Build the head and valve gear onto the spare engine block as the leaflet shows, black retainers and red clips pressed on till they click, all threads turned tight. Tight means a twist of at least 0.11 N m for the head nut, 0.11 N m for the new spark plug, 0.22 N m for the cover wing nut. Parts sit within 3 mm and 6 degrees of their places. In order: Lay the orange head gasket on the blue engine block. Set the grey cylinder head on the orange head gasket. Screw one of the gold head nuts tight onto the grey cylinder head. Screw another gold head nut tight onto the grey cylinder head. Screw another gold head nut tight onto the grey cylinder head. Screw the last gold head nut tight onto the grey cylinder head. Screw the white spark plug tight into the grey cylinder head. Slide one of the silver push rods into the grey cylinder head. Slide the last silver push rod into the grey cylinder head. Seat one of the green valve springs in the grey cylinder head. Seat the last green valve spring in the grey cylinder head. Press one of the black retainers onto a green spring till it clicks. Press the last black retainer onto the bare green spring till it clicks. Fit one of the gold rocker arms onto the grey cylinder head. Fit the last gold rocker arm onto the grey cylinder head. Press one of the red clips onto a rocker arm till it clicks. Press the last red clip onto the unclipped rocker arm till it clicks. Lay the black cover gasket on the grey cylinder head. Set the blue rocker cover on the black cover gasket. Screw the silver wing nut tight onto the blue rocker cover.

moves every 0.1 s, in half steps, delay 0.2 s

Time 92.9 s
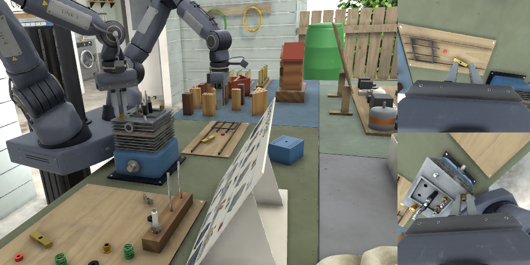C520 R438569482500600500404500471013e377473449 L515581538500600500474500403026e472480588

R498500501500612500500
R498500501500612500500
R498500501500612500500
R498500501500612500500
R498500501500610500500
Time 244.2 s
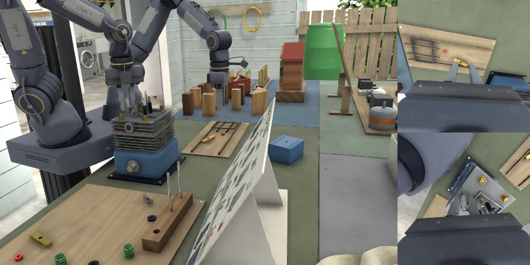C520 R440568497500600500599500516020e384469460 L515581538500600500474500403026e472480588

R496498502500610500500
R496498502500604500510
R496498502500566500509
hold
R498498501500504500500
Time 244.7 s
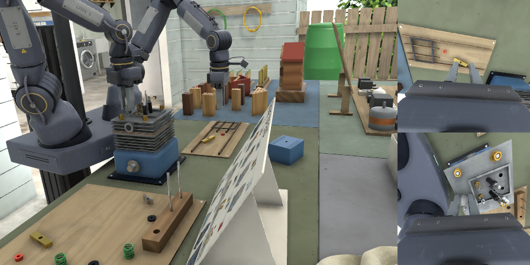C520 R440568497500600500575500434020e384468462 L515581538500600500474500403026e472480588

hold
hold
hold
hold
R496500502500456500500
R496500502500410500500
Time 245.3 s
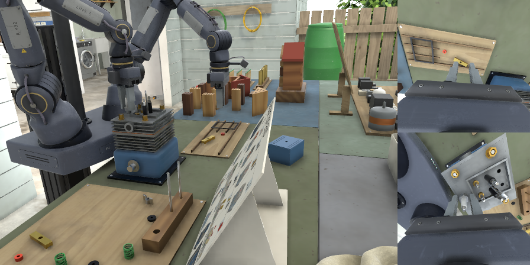C520 R440568497500600500574500433029e384468462 L515581538500600500474500403026e472480588

R497500499500390500500
R497500499500388500500
R497498499500388500500
R498498501500388500500
R498498501500390500500
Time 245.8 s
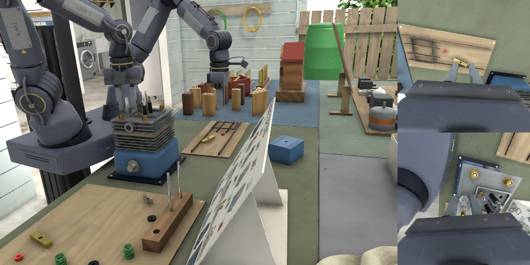C520 R440568497500600500599500517029e384469460 L515581538500600500474500403026e472480588

R498500501500388500500
R497500499500388500500
R497500499500388500500
R498500501500388500500e510506484
R498500501500386500500
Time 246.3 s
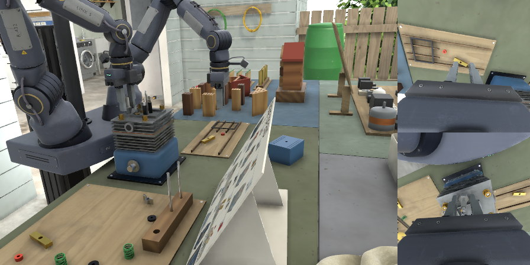C520 R440568497500600500539500592029e385470458 L515581538500600500474500403026e472480588

R498498501500388500500
R498498501500390500500
R498498501500388500500
R497500499500390500500
R497500499500388500500
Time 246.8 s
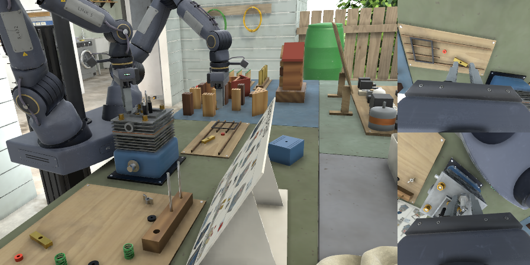C520 R440568497500600500443500582029e387471454 L515581538500600500474500403026e472480588

R497500499500388500500
R498498501499388498500
R498498501499388498500
R498500501500388500500e513514476
R498500501500388500500
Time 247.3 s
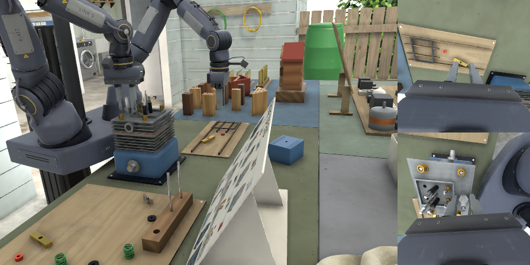C520 R440568497500600500400500496029e388473451 L515581538500600500474500403026e472480588

R497500499500386500500
R498498501500390500500
R498498501500388500500
R498498501500396500500
R497500499500432500500
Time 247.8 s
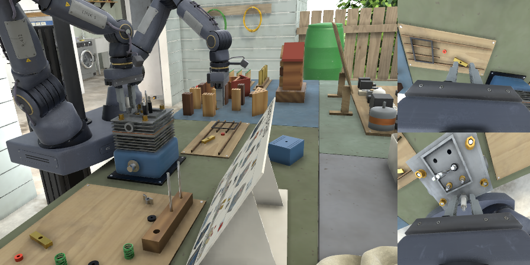C520 R440568497500600500450500413029e392477445 L515581538500600500474500403026e472480588

R497500499500476500500
hold
R498498501500500500471
hold
hold
R498500501
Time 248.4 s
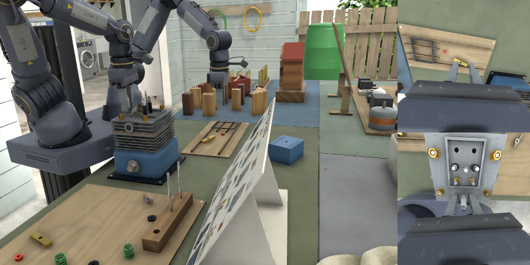C520 R440568497499600500479500402029e394478442 L515581538500600500474500403026e472480588

hold
hold
R498500501500508500500
R498500501499546498500
R498500501499586498500
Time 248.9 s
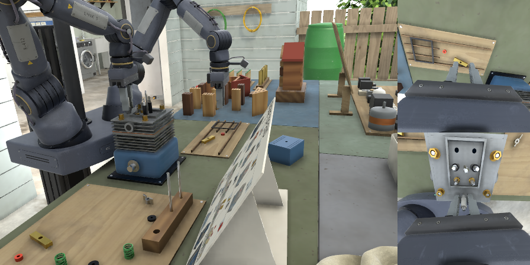C520 R440568497499600500477500403020e394478442 L515581538500600500474500403026e472480588

R498500501500606500500
R498500501500612500500
R498500501499612498500
R498500501499612498500
R498500501500612500500
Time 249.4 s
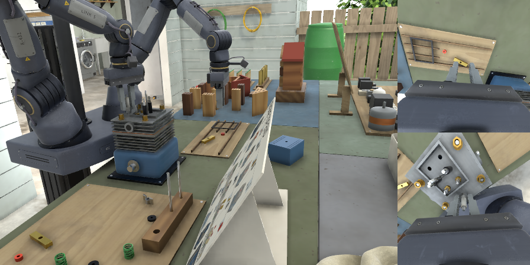C520 R440568497500600500410500457020e390474449 L515581538500600500474500403026e472480588

R498500501500612500500
R497500499500612500500
R497500499500610500500
R496500500500610500500
R496500500500612500500
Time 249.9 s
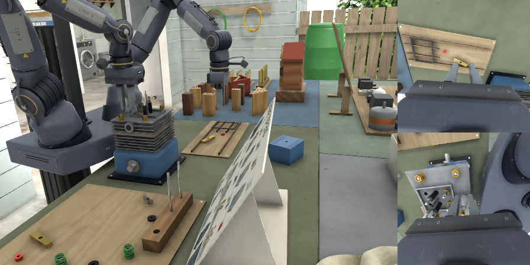C520 R440568497500600500415500553020e387472454 L515581538500600500474500403026e472480588

R496500500500612500500
R496500502500612500500
R496500502500612500500
R496500502500612500500
R496500502500612500500
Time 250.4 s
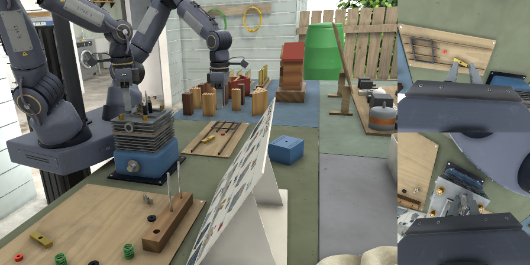C520 R440568497500600500500500600020e385470457 L515581538500600500474500403026e472480588

R496500502500614500500
R496500502500610500500
R496500502500610500500
R496500502500614500500
R496500502500614500500
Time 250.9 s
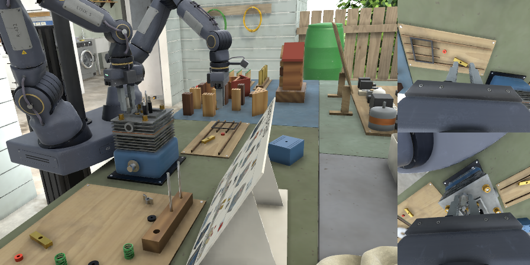C520 R440568497500600500584500554020e384469460 L515581538500600500474500403026e472480588

R496500502500614500500
R496500502500612500500e503498501
R496500502500610500500
R496500502500606500510
R496500502500568500509
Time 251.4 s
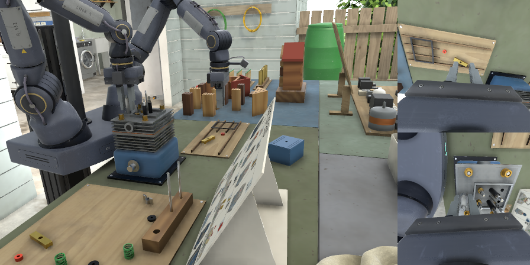C520 R440568497500600500591500458020e384469461 L515581538500600500474500403026e472480588

hold
R498500501500504500500
hold
hold
hold
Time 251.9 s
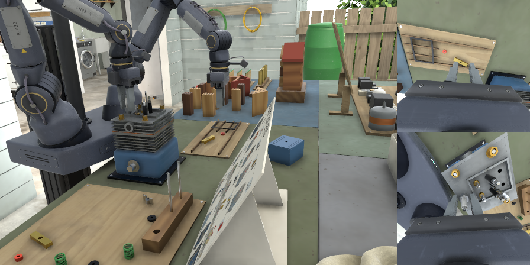C520 R440568497500600500574500432029e384468462 L515581538500600500474500403026e472480588

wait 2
R498498501500456500500
R498498501500410500500
R497500499500388500500
R497500499500390500500
R498500501500386500500
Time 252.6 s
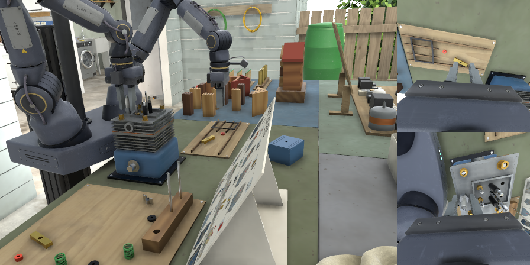C520 R440568497500600500597500476029e384469461 L515581538500600500474500403026e472480588

R498498501500388500500
R498498501500388500500
R497500499500386500500
R497500499500386500500
R498500501500388500500
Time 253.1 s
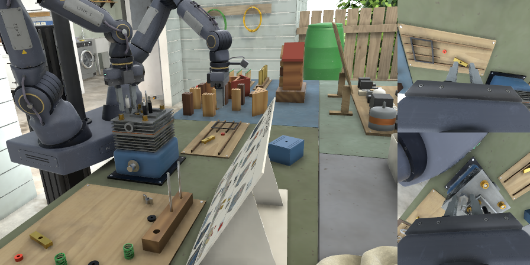C520 R440568497500600500571500570029e385469459 L515581538500600500474500403026e472480588

R498498501500390500500
R497498499500390500500
R497500499500388500500
R498500501500386500500e512508483
R498500501500386500500
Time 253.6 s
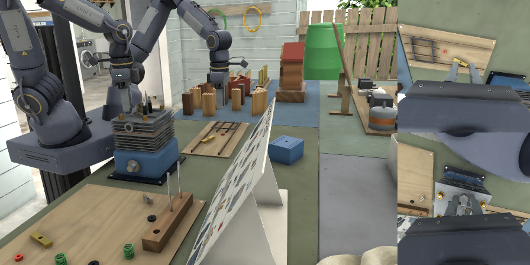C520 R440568497500600500480500598029e386470456 L515581538500600500474500403026e472480588

R498498501500390500500
R496498502500388500500
R498500501500388500500
R497500499500390500500
R497500499499388498500
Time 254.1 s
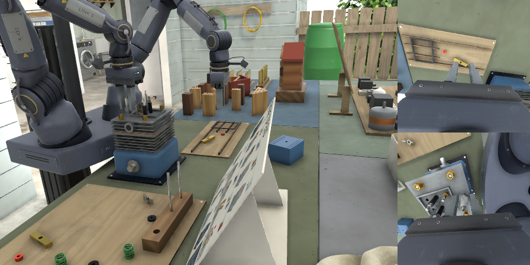C520 R440568497500600500406500535029e388472452 L515581538500600500474500403026e472480588

R498498501499388498500
R498498501500390500500
R498500501500390500500e516516473
R497500499500388500500
R497500499500388500500
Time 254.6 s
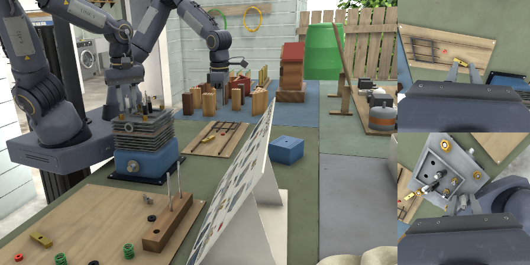C520 R440568497500600500421500439029e391475447 L515581538500600500474500403026e472480588

R498498501500396500500
R498498501500432500500
hold
R498500501500496500500
R498500501500500500471
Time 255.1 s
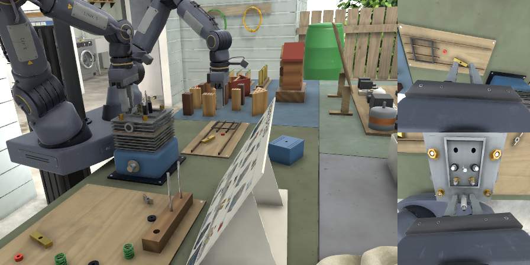C520 R440568497500600500478500402029e394478442 L515581538500600500474500403026e472480588

hold
hold
hold
hold
hold
